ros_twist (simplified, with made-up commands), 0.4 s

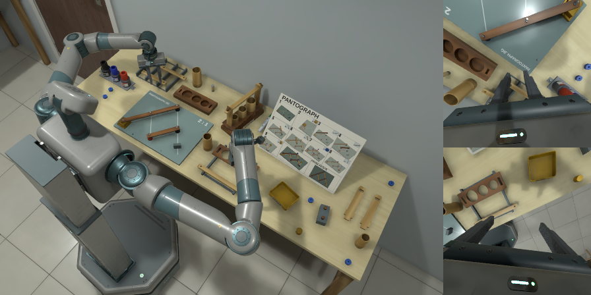R 389 -463 204, 0 0 -100, -50 -87 0, 128. L 609 235 118, -1 -1 -100, -75 66 0, 36. Base. Camera -244 -871 1534, 44 34 -83, 62 -78 0

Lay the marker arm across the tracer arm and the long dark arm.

right_twist: {linear: {x: 0.000, y: 0.000, z: 0.000}, angular: {x: 0.00, y: 0.00, z: 0.00}}
right_gripper: {position: 0.128}
left_twist: {linear: {x: 0.254, y: 0.049, z: -0.064}, angular: {x: -0.01, y: 0.01, z: 1.26}}
left_gripper: {position: 0.036}
cmd_vel: {linear: {x: 0.000, y: 0.000}, angular: {z: 0.000}}
